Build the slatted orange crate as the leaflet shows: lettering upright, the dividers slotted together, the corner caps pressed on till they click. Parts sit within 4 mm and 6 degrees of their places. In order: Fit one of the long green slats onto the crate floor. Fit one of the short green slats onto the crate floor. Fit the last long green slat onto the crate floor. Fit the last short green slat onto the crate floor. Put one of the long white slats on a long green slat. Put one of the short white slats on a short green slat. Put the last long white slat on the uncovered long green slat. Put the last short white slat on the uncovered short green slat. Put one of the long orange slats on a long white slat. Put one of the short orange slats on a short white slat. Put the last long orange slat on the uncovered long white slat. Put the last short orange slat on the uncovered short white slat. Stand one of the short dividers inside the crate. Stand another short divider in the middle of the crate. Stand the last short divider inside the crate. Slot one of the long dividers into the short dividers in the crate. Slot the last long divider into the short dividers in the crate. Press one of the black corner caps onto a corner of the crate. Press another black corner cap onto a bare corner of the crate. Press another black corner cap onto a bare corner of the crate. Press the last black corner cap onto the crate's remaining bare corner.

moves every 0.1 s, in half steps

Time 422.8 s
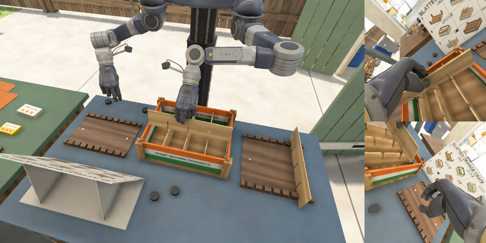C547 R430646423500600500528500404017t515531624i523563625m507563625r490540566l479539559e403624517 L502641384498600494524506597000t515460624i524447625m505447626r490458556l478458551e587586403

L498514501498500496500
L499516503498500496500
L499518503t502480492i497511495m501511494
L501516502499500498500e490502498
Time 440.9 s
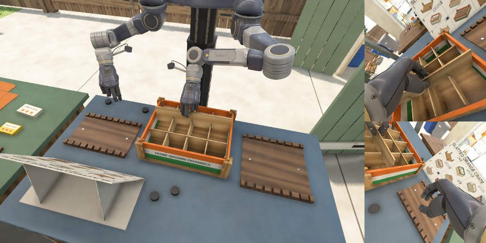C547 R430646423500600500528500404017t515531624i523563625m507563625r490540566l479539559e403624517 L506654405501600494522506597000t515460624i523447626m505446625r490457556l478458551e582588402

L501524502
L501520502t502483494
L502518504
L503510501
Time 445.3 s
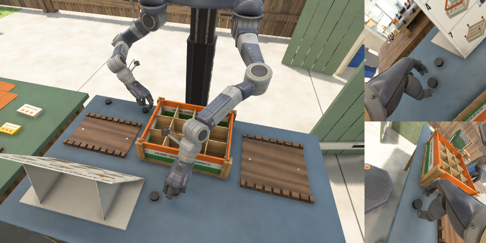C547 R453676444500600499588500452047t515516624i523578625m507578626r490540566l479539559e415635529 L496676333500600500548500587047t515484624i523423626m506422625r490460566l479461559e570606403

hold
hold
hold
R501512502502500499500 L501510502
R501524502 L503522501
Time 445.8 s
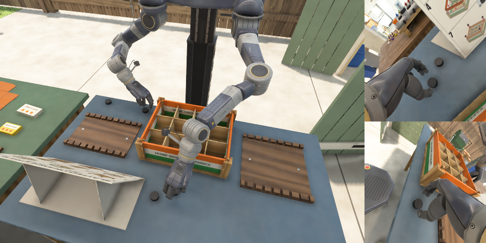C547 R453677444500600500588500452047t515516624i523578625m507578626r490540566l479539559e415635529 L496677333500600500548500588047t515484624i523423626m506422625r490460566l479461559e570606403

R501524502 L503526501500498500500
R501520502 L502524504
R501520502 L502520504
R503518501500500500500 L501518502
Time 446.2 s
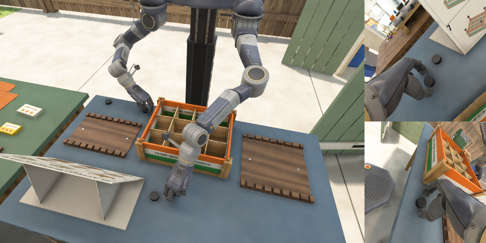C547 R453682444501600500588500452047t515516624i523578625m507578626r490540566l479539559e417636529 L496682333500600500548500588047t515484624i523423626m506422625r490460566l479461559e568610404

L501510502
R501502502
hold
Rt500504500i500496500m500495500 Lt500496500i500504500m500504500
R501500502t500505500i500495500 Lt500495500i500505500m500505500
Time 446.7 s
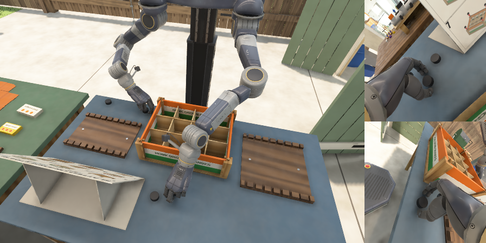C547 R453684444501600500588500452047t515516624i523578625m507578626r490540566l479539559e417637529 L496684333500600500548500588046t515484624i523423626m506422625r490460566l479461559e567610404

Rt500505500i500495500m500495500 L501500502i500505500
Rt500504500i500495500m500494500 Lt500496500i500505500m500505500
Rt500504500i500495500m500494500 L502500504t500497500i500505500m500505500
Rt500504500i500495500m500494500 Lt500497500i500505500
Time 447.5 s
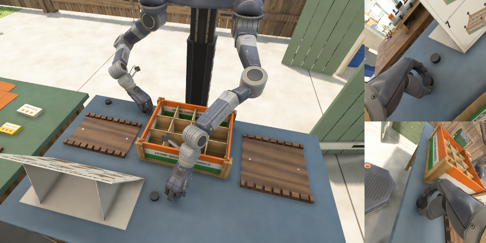C547 R453684444501600500588500452030t515521625i523566626m507567626r490540566l479539559e417637529 L496684333500600500548500588029t515478624i524434626m506434626r490460566l479461559e567611404

Rt503531490i499488496m499486494r500500497l501500497 Lt502476493i499511496m500508496r500500498l500500498
Lt504465488i498517495m499513494r500500497l501500497
Rt502527491i498486496m499486494r500500497 Lt503473491i498514496m500512495
Rr500500497l501501498 Lt503474492i497515496m500513495r500500497l501499497
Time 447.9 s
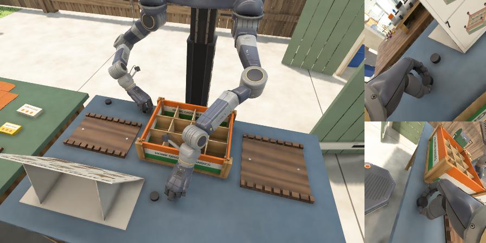C547 R453684444501600500588500452026t516526624i524567625m506566625r490540563l479539557e417637529 L496684333500600500548500588026t515475624i524435625m506434625r490460563l479461557e567611404

Rl501500498 Lt503473491i497515495r500500497
Rr500500497l500500498 Lt503472491i497516495m499514495l500500498
Rr500500497l500500498 Lt503471490r500500497l500500498
hold
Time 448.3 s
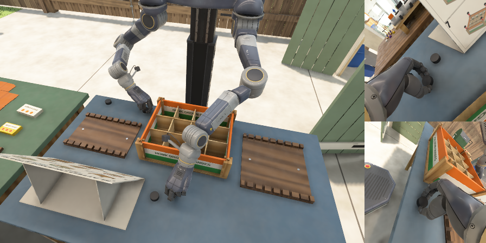C547 R453684444501600500588500452026t515526624i523567625m505566625r490540560l479539554e417637529 L496684333500600500548500588026t515475624i523435625m506434625r491460560l479460554e567611404

Rr500501497l500501498 Lr500499497l500499498
Ll500499498
R501496502 L501494502t503470489m500514494
R501482502 L503476501t504469489i498517494r499499499l500499499
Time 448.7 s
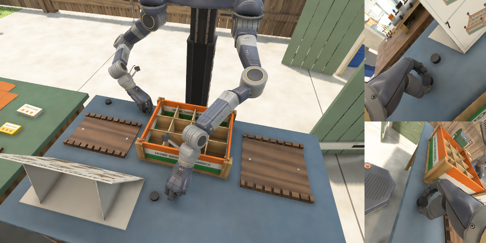C547 R453683444501600500588500452026t515526624i523567625m505566625r490541557l479540552e417637529 L496683333500600500548500588026t515475624i523435626m505434625r491459557l478459552e567610404

R502462504r499501499l500501499 L503452501m500515494l500499499
R504438503 L504426503t504468488r499499499e518458491
R503418501 L502406504t504467488i497518494r500499499e517446489
R501408502r500502499 L502396504t504466487m500516493r500498499e516448492
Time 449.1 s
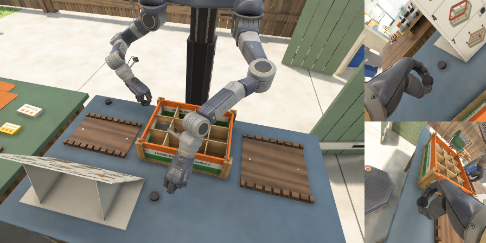C547 R453671444500600500588500452026t515526624i523567625m505566625r490542556l478541551e413633528 L496669333500600500548500588025t515475624i524435625m505434625r490458556l478458551e571602402

R504406503t502530490i498484495m501485494 L505394504500502500500e517450493
R507406501t502533487i498482494m500483493 L514402518500506500500t504465486i498519493e533454498
R516410496t503537485i498480493m500481492 L529416537500512500500t504464486e556460504
R545434487 L548450561500522500500t504463484i497520492m500517492e581478511
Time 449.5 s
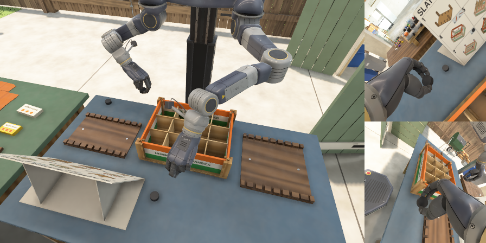C547 R456649443500600500588500452025t514526624i524566625m506565625r490543556l478541551e406626521 L500647338500600499554501584025t514475624i525436625m506434625r490457556l478458551e580592402

R574464477 L562484578502528499500e598494523
R589484471 L568498586503530501500i496519493e601508532
R586498470 L569502588503532501500e599514540
R564514480 L568502589500532500500e590512545
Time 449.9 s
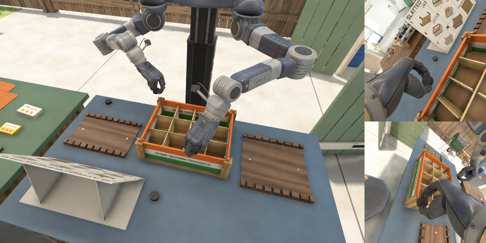C547 R473647437500600501588500452025t514526624i525566625m506565625r490543556l478541551e401623502 L515646356500600499571500570025t514475624i525436625m507434625r490457556l478458551e602592408

R537526489499500498500 L565502588500532500500e584512551
R515520499 L563498589502532499500e580514557
L564498591502532499500t506463485m499518492e574518563
Rt506537484 L566502590503532501500e571518569
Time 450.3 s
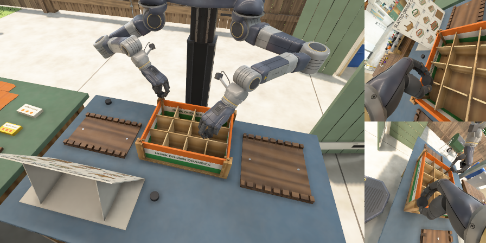C547 R476650436501600500588500452025t514526624i525566625m506565625r490543556l478541551e402625498 L530646375500600499586500551025t514475624i525436625m507434625r490457556l478458551e621594421

R500498500 L567502587503532501500e564520573
L567502587502532499500e557522576
Rt505534487i496482494m499483493 L564500586500532500500e553518583
Rt503526491i497486495m500487494 L565500588501532502500t507463484e543520586
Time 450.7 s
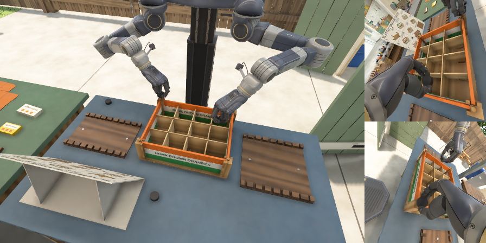C547 R477650436501600500588500452025t515526624i524566625m506565625r490543556l478541551e402625498 L545646394500600499596500529025t514475624i525436625m507434625r490457556l478458551e634598439

L565502588503532501500e538520589
L564500586502532499500e532516590
Ri498486496m499487495 L560502583502530499500e526518591
L545516562500522500500e513520570
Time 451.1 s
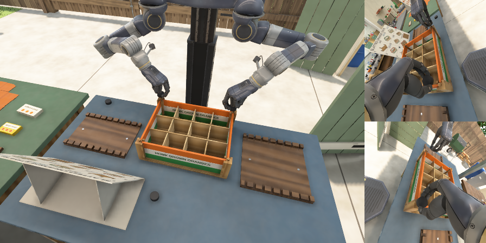C547 R477650436501600500588499452026t516525624i524566625m507566625r490543556l478541551e402625498 L558647412500600499600500507025t516475624i525435625m507434625r490457556l478458551e642602459

L527528538500514500500
L512522518503508501500
hold
hold
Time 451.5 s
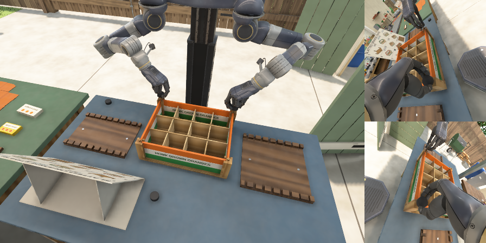C547 R476650435501600500588500452026t516526624i524567625m506566625r490543556l478541551e402625498 L561650415499600500600501502025t516475624i525435625m507434625r490457556l478458551e643605465

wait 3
R499500503
hold
R499500503
hold
hold
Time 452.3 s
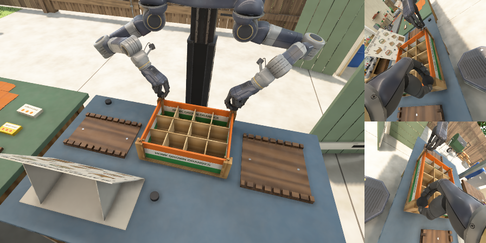C547 R476650436501600500588500452026t516526624i524567625m506566625r490543556l478541551e402625498 L561650415500600500600500503025t516475624i525435625m507434625r490457556l478458551e643605465

R498508501
R497516499
R497516499
R498514501
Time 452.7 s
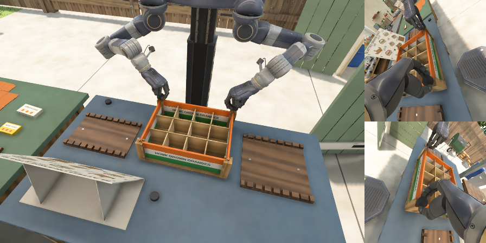C547 R476653435501600500588500452026t516526624i524567625m506566625r490543556l478541551e403627500 L561650415500600500600500503025t516475624i525435625m507434625r490457556l478458551e643605465

R499516503
R499518503i497485495
R499518503 Lt504463484i496521492
R499524503t503530490i497483495m500485494
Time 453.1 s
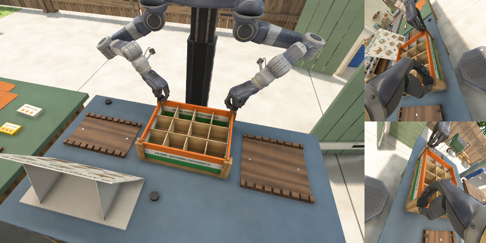C547 R476655435501600500588499452026t515525624i523566625m506565625r490543556l478541551e404628501 L561650415500600500600500503025t516475624i525435625m507434625r490457556l478458551e643605465

R498530501t504534487i497482494m500484493
R496532502t504537485i498482494m499482492 L500500500
R497530504
R495528503m499484494
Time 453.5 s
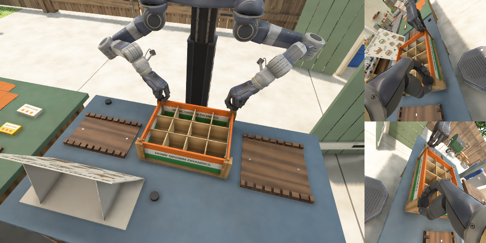C547 R477657435502600498588498452025t514524624i524564624m506564623r490543556l478541551e405629502 L561650415499600500600501503025t515475624i526436625m507434625r490457556l478458551e642605465

R495516503t505539484
R495504503
R495494503
R496486502501500502500
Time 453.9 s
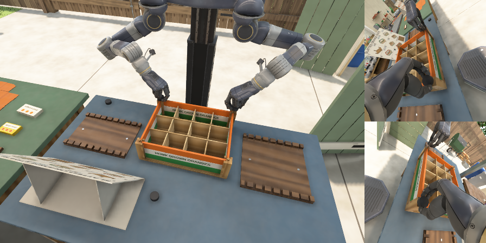C547 R476656435501600500588499452025t515526624i524566625m507565624r490543556l478541551e404629501 L561651415500600500600500503025t515475624i526436625m507434625r490457556l478458551e643605465

R497486504t504537485i497482494m499482493
hold
hold
Rt504536485i497481493m499481491 Lt506463484i495521492
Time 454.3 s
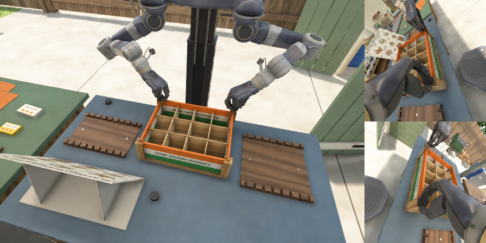C547 R476655435501600500588499452024t515526624i525566625m506565625r490543556l478541551e404629501 L561650415500600500600500503025t515475624i526436625m507434625r490457556l478458551e643605465

Rt503528490i497485495m499485493
R500494504t501510498i499495499m500495498 L497508504
Rt500499500i500501500m500501500 L495516503499500498500
Rt500498500i500502500m501502500 L496516502
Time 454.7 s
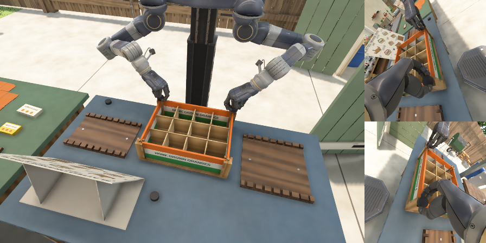C547 R476655435501600500588499452028t515524625i525568626m506567625r490543556l478541551e404629501 L560653415500600500600500503025t516475624i526436625m507434625r490457556l478458551e642606465

Rt500498500i500503500m500503500 L499514503
Rt500497500i500504500m500503500 L501516502
R498496501t500490500i500510500m500511500r500498504l500500503 L501518502
R490472503t500492500i499508500r500499503l500499503e489480492 L499518503
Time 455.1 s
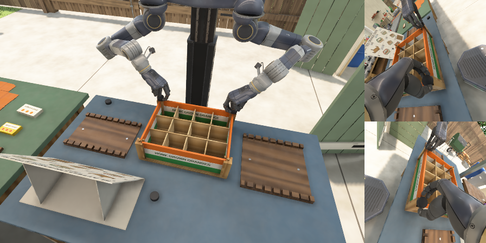C547 R476654436501600500588500452042t515518625i525575626m506575625r490542558l478541552e404628501 L560656415500600500600500503024t516475624i525436625m507435624r490457556l478458551e642607465

R479446507t500495500m500506500r500498507l501498506 L501522502
R453446514r500499504l500499503 L501528502i495520492m499516494
R425462517r500500504l500500503 L503532501t503462484i496518493
R411474520r500500502l500500502 L503532501
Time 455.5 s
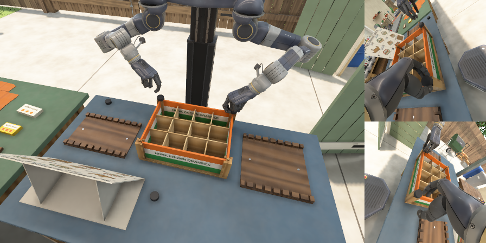C547 R466644438501600500588499452048t514515624i524578625m506578625r490541563l478540556e401623506 L560657415499600499600501503025t516477624i524438624m507437623r490457556l478458551e642609466

R408478519r500500502e501486565 L504528500
R407480518501500502500r500500502e501484558 L507518501e500498500
R411482516r500500502l501500501e504486546 L507508501e502492499
R427484516r500499501e503488532 L504498500
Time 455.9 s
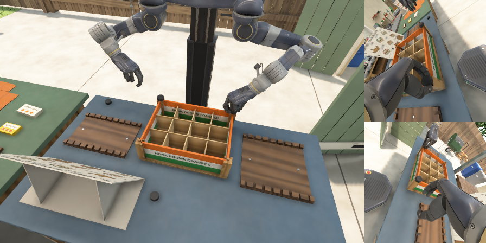C547 R443639443501600499588499452048t515515624i524578625m506578625r490541565l479540559e402621520 L560656415500600500600500503025t516476624i525438624m507436623r490457556l478458551e642608466

R447486515r500499501e502490521 L503490501
R472492508l500499501e500492509 L504490503m498516494
hold
hold
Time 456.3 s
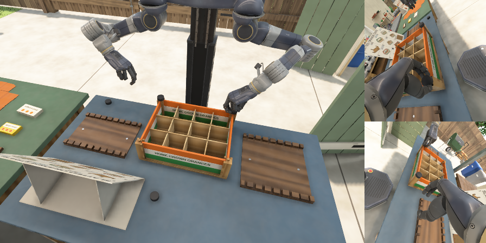C547 R438638444500600500588500452048t515515624i524578625m506578625r490540566l479539560e402619523 L560656415500600500600500503024t515475624i525437625m505436624r490457556l478458551e642607466

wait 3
Lt502480495i498510497m500509497
L501494502t501500500i500501500m500501500
Lt500501500i500499500m500499500
Lt500502500i500497500m500497500
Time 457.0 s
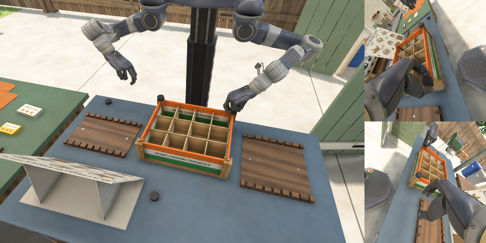C547 R438638444500600500588500452048t515515624i524578625m506578625r490540566l479539560e402619523 L560655415500600500600500503028t516478625i525436625m505434625r490457556l478458551e642607466

Lt500502499i500496499m500496499
L501500502t500506500i500492500m500492500r500501502l500501501
Lt500508499i499488500m501489500r500504504l501503503
Lt500505500i499491501m501492501r500501505l500501504
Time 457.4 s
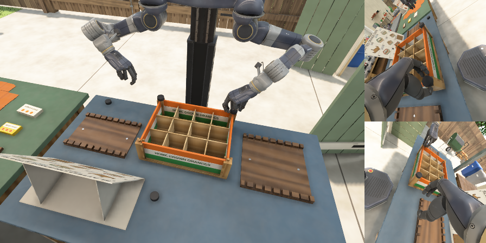C547 R438638445500600500588500452048t515515624i524578625m506578625r490540566l479539560e402619522 L560655415500600500600500503041t515483624i525427625m505426625r490458557l478459552e642607465

Li499495500r500501503l500501503
Lr500499505l500499504
Lt500499500l501501505
Ll501501504
